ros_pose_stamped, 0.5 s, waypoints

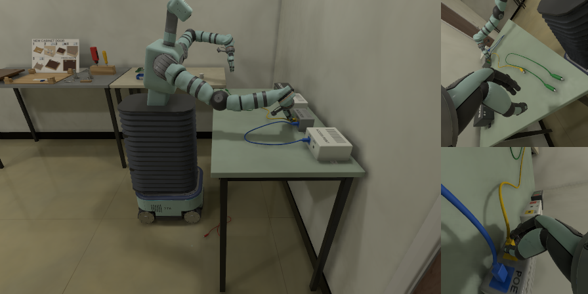R 707 -294 837, 50 2 -86, -1 100 2, 8, tips 13 29 104, 19 50 105, 5 49 105. L 439 348 941, 10 1 -99, -15 99 -1, 26, tips 13 -20 104, 20 -59 106, 6 -59 105. Base. Camera 327 -1455 1343, 2 87 -50, 100 -2 0
right_pose: {position: {x: 0.7067, y: -0.2940, z: 0.8365}, orientation: {x: -0.002, y: 0.965, z: 0.010, w: 0.261}}
right_gripper: {position: 0.0081}
right_thumb: {thumb_x: 0.0134, thumb_y: 0.0287, thumb_z: 0.1039}
right_index: {index_x: 0.0193, index_y: 0.0496, index_z: 0.1052}
right_middle: {middle_x: 0.0049, middle_y: 0.0491, middle_z: 0.1049}
left_pose: {position: {x: 0.4388, y: 0.3482, z: 0.9408}, orientation: {x: -0.074, y: 0.996, z: 0.000, w: 0.052}}
left_gripper: {position: 0.0264}
left_thumb: {thumb_x: 0.0127, thumb_y: -0.0197, thumb_z: 0.1041}
left_index: {index_x: 0.0197, index_y: -0.0586, index_z: 0.1057}
left_middle: {middle_x: 0.0057, middle_y: -0.0590, middle_z: 0.1054}
base: {forward: 0.0000, left: 0.0000, turn_left: 0.000}

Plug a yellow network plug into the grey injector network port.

right_pose: {position: {x: 0.7196, y: -0.2992, z: 0.8363}, orientation: {x: 0.000, y: 0.965, z: 0.011, w: 0.262}}
right_gripper: {position: 0.0000}
right_thumb: {thumb_x: 0.0197, thumb_y: 0.0700, thumb_z: 0.0758}
right_index: {index_x: 0.0155, index_y: 0.0267, index_z: 0.0933}
right_middle: {middle_x: 0.0033, middle_y: 0.0256, middle_z: 0.0904}
left_pose: {position: {x: 0.4393, y: 0.3482, z: 0.9405}, orientation: {x: -0.074, y: 0.996, z: 0.001, w: 0.052}}
left_gripper: {position: 0.0262}
left_thumb: {thumb_x: 0.0129, thumb_y: -0.0192, thumb_z: 0.1045}
left_index: {index_x: 0.0197, index_y: -0.0586, index_z: 0.1056}
left_middle: {middle_x: 0.0058, middle_y: -0.0591, middle_z: 0.1054}
base: {forward: 0.0000, left: -0.0001, turn_left: 0.000}
